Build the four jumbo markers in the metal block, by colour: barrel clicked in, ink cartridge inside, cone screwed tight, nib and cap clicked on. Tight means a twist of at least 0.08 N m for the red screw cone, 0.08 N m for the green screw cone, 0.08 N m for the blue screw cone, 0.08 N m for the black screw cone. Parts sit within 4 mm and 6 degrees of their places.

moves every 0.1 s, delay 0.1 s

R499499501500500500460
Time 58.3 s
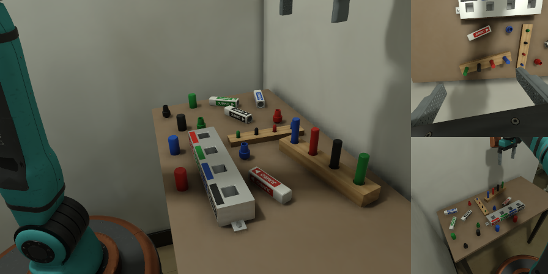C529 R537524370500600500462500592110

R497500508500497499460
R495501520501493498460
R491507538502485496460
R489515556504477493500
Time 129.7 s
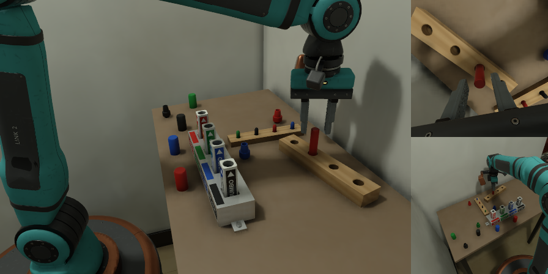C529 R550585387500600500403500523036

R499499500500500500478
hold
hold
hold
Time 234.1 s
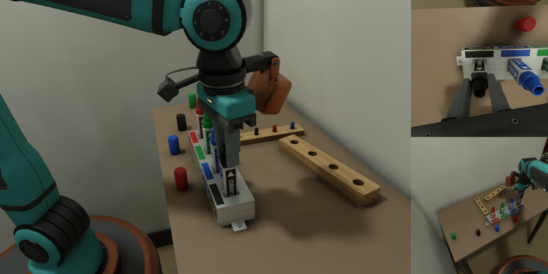C529 R502577355500600500468500595026

R499499501501573500500
R499499501500573500500
R499499501500573500500
R499499501500573499500
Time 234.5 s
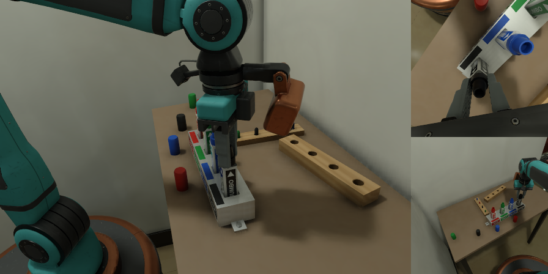C529 R502577355500600500548500588026

R499499501500574499500
R499499501500574499500
R499499500500573499500
R499499500500573500500
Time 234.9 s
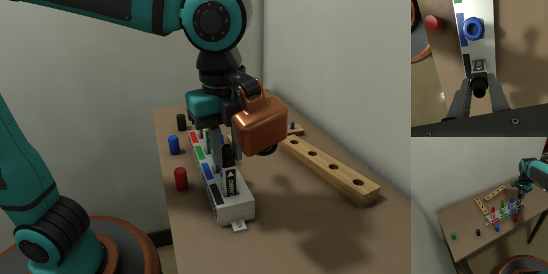C529 R501577355500600500597500525026

R500499500500573500500
R500499500500573500500
R500499500500573500500
R499499500500573500500
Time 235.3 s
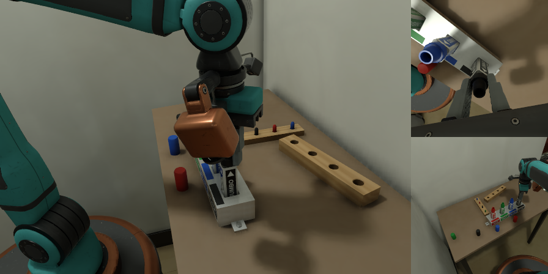C529 R502577355500600500584500446026

R499499500500573499500
R499499500500562499500
R499499500500542500500
R499499500500510500510
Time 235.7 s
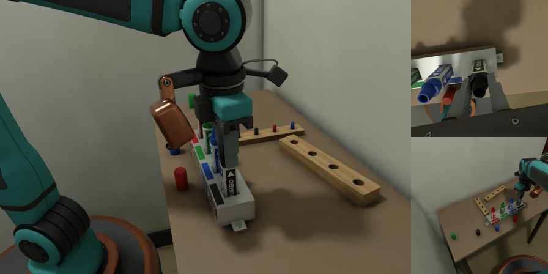C529 R502577356500600500524500403026

R499499500499475500500
R499499500499448500500
R499499500500433500500
R499499501500428500500
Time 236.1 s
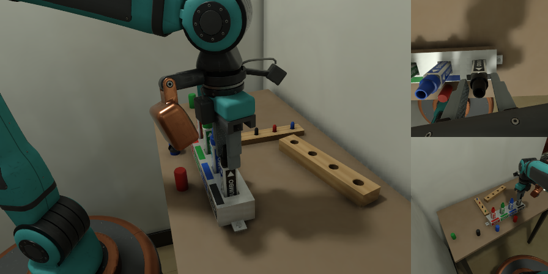C529 R502577355500600500548500412036

R499499500500426500500
R499498500500426500500
R499498500500426500500
R499499500500426499500
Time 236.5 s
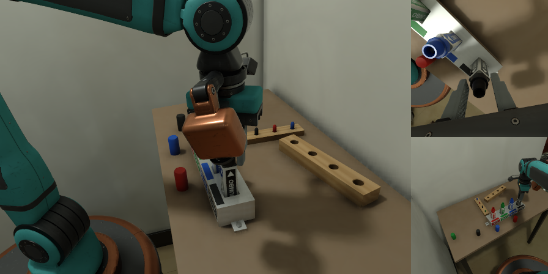C529 R502577355500600500597500476036

R499499501500425499500
R499499501500425499500
R499499500500425500500
R499499500500426500500
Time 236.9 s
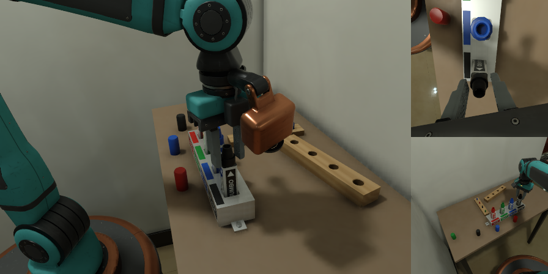C529 R502577356500600500583500556036

R499499500500426500500
R499498500500426500500
R499498500500425500500
R499499500500425500500
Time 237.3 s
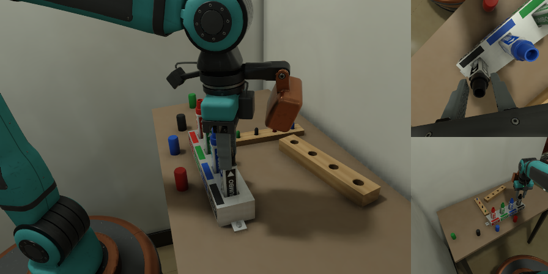C529 R502577355500600500515500599036

R499499500500425500500
R499499500500426500500
R499499500500426500500
R499499500501426500500
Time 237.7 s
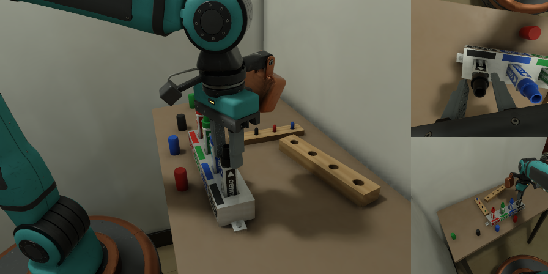C529 R502577355500600499436500577036

R499499500501425500500
R499499500500437500500
R499499500500457500500
R499499501500489500487
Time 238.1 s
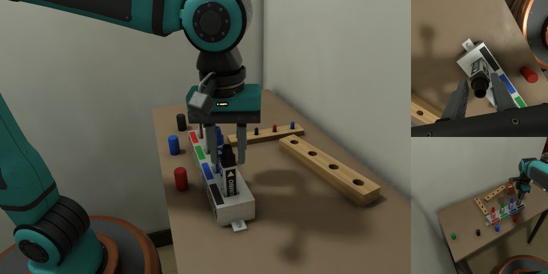C529 R502577355500600500401500510036

R499499501500524500500
R499499500500550500500
R499499500500564500500
R499499500500570500500
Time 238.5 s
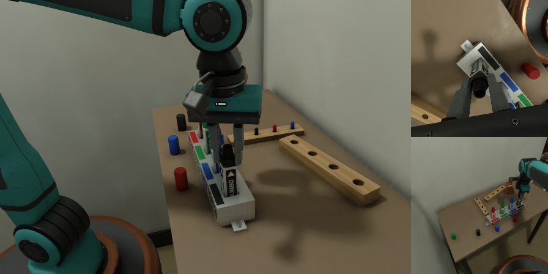C529 R502577355500600500410500543026

R499499500500571500500
R499499500500571500500
R499499501500571499500
R499499501500572499500
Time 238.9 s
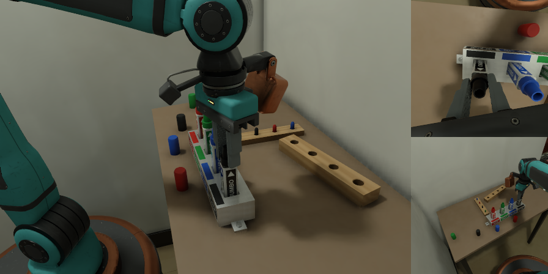C529 R502578355500600500458500591026

R499499501500572499500
R499499500501572499500
R499499500501571499500
R499499500500571499500
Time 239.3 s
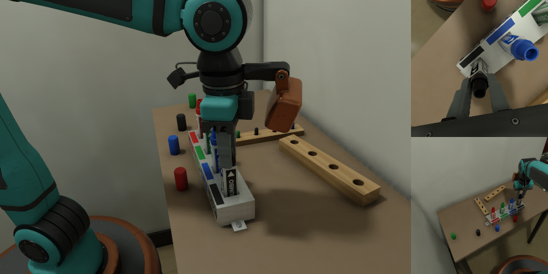C529 R502578355500600500536500593026

R499499501500571500500
R499499501500572500500
R499499501500572500500
R499499500500572499500
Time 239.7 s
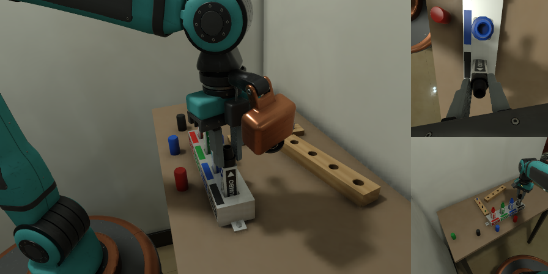C529 R502578355500600500596500529026

R499499500500571499500
R499499500500571499500
R499499500500571499500
R499499500500572500500
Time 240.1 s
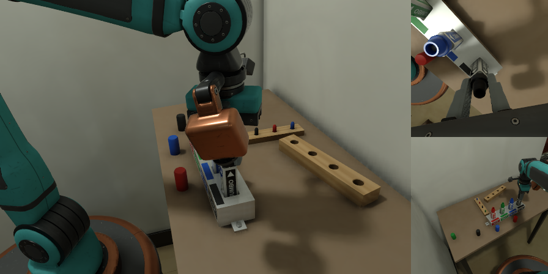C529 R502578355500600500588500452026

R499499500500572500500
R499499500500564500500
R499499500500550500500
R499498500500533500500
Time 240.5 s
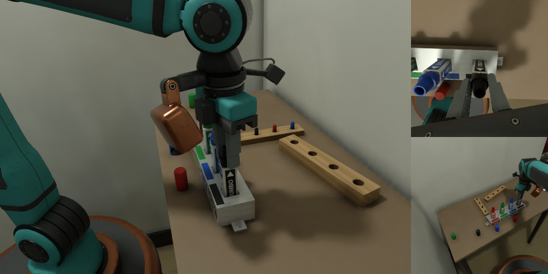C529 R502578355500600500534500406026

R499498501500518500500
hold
hold
hold
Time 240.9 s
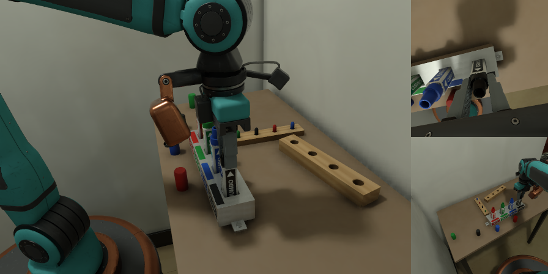C529 R502578355500600500520500402026

R499499500
R499499500500501500514
hold
hold
hold
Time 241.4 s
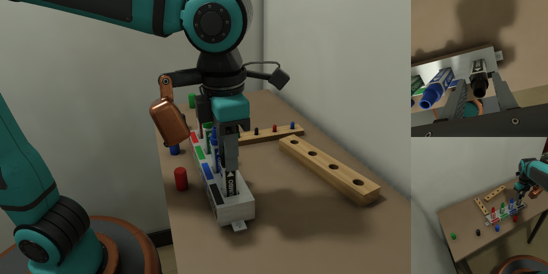C529 R502578355500600500520500402040

R499497500
R499490500
R500482502500500499490
R504471508500497499500
R510465517500493500500
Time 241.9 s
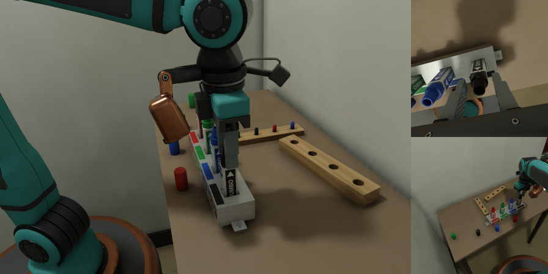C529 R502576355500600500519500402036

R521472533500485500500
R531484547500478500500
R537496557500472500500
R540503561500469500500
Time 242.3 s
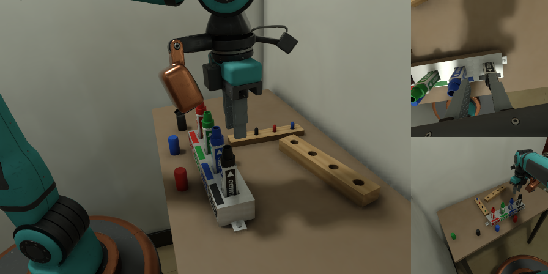C529 R507567364500600500532500405030

R540508562500466500500
R540511562501464500500
R540514561501463500500
R540516561501462500500
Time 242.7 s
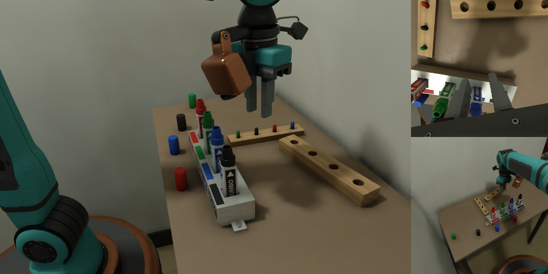C529 R521569383500600499564500423030

R540519560501462499500
R539522560501463499500
R538526559501465499500
R537529557500467500500
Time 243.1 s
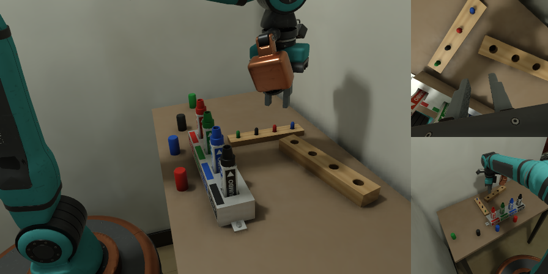C529 R534574403500600499590500455030

R533532550500471500500
R527533541501476500500
R518530528501483499500
R510525517501489499500
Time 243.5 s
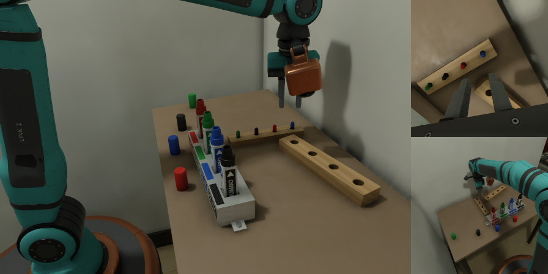C529 R546586421499600499600501490030

R504516508
hold
R500502501500499500500
hold
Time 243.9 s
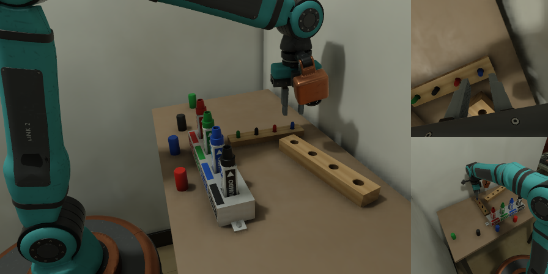C529 R548591424500600500600500497030

hold
R500508499
R500516498
R500522498
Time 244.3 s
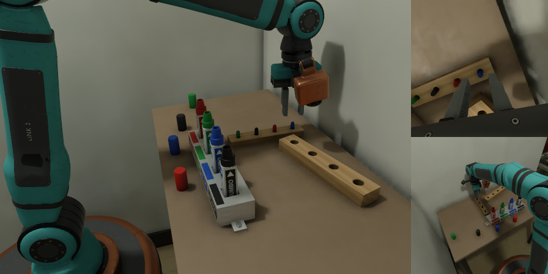C529 R548592424500600500600500498030

R499521499
R499516500
R499510500
R499505500
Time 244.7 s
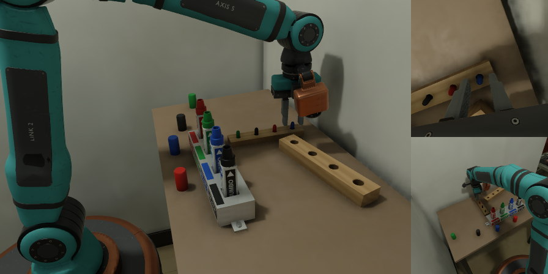C529 R548599423500600500600500498030

hold
hold
R499499500500500500470
hold
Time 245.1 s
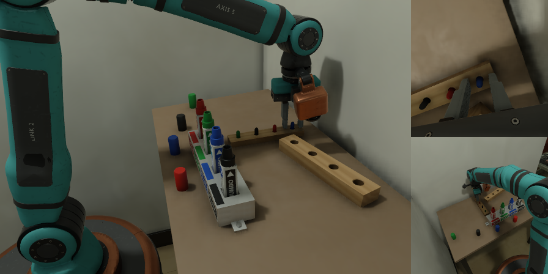C529 R548600423500600500600500498030

hold
hold
R499497500
R499490500
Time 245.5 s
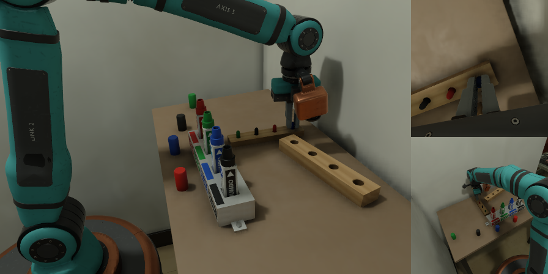C529 R548600423500600500600500498009

R498479499
R492462494
R485447487
R475442476
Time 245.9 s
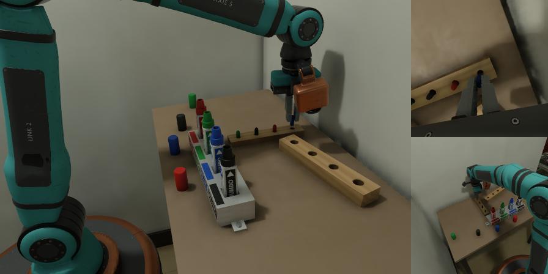C529 R547591422500600500600500498009

R466445467
R459453460
R454459456
R450466453
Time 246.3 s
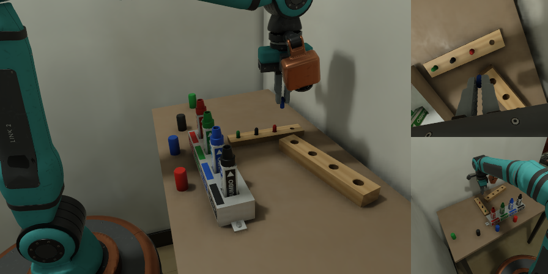C529 R535575410500600500600500498009

R448471451
R447475450
R447479450
R446483449
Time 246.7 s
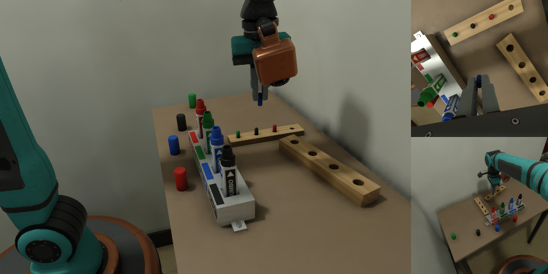C529 R520567396500600500600500498009

R447487449
R451492454
R459496461
R470501471
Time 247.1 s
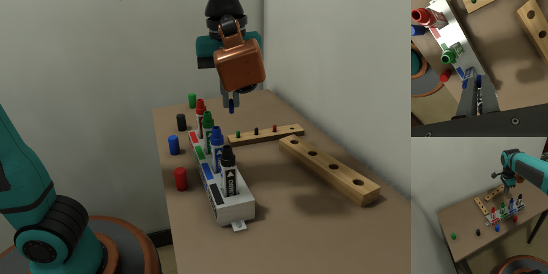C529 R504563380500600501600500498009

R479505481
R488505489
hold
hold
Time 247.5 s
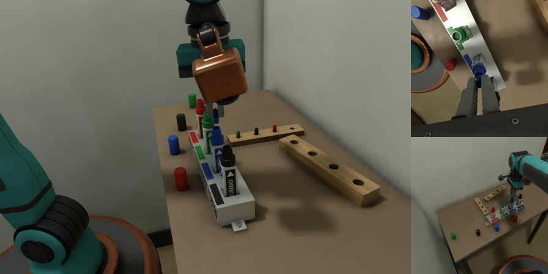C529 R497565374500600500600500498009

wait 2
R499501500
R499504500
R499507500
R499508500
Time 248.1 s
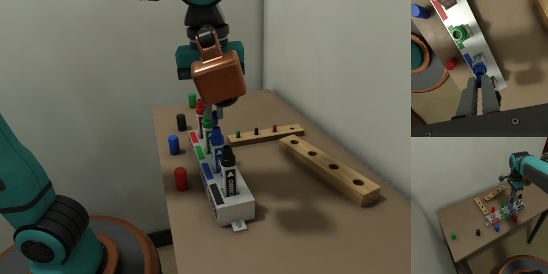C529 R497566374500600500600500498009

R499509500
R499511500
R499511500
R499511500
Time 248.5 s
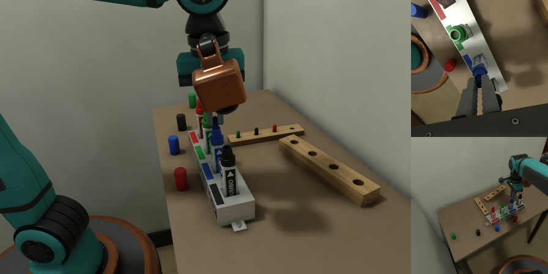C529 R497568374500600500600500498009

hold
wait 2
R499502500
R499499500500500500517
R499498500
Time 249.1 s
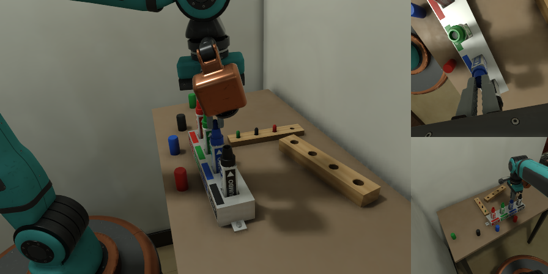C529 R497570374500600500600500498009

hold
hold
R499496500
R499491500
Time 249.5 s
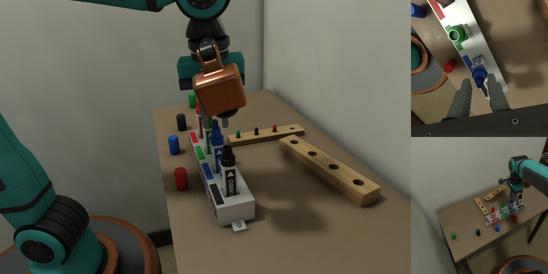C529 R497569374500600500600500498026

R500483502500500500504
R508477511
R517476523
R529484536
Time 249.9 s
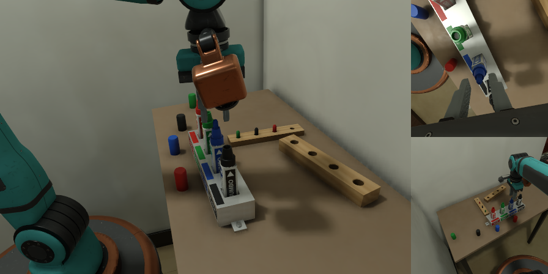C529 R499564375500600500600500498030

R535496544
R539507549
R539513550
R538518551
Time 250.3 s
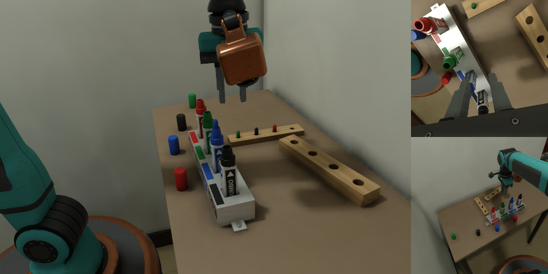C529 R508563387500600499600500498030

R538522550
R538526549
R537530547
R535534545
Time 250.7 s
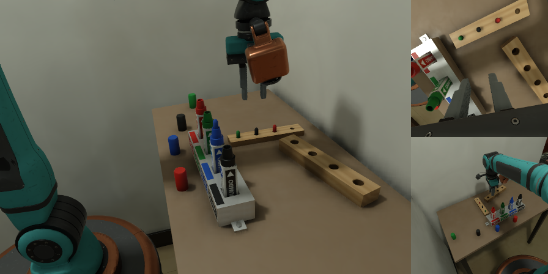C529 R521569403499600499600501498030

R532538542
R526540535
R520539527
R512533516
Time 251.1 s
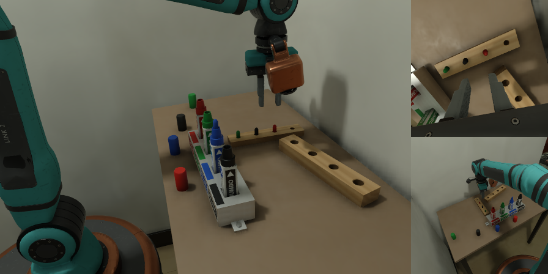C529 R533583418499600499600501498030

R506525509
R502515504
hold
hold
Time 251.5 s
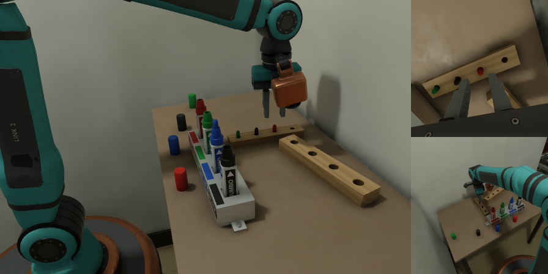C529 R536591421500600499600500498030

hold
hold
R500507499
R500515499
R500521499
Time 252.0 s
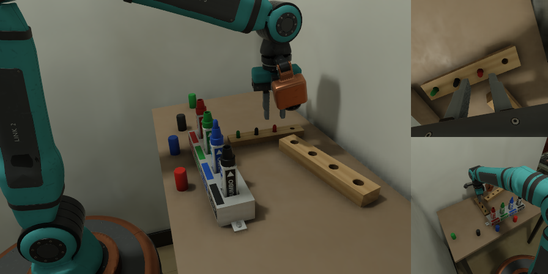C529 R536593421500600500600500498030

R499522499
R499517500
R499511500
hold
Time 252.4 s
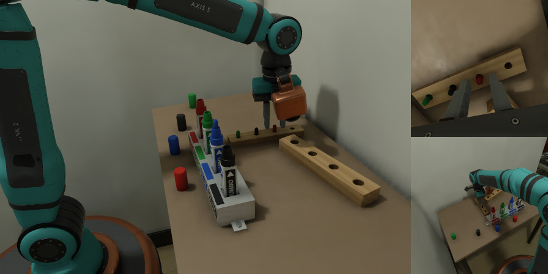C529 R536599421500600500600500498030

hold
hold
R499499500500500500470
hold
